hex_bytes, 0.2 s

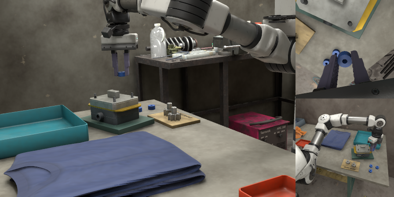R -95 182 1229, -1 100 1, -99 -1 14, 24. Base. Camera 328, -1 22 98, 100 6 0

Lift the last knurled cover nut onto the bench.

60872F7FE7FE7FDB6EFF9800800800
